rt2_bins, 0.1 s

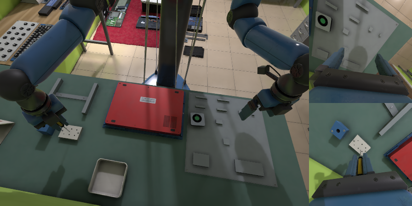R 618 -333 102, 0 0 -100, -81 59 0, 18. L 480 339 135, 0 0 -100, -30 95 0, 94. Base. Camera 794 19 633, -51 -7 -86, -16 99 2

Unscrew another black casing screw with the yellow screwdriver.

0 128 128 128 128 128 128 255 128 128 128 128 128 128 0 128 128 128
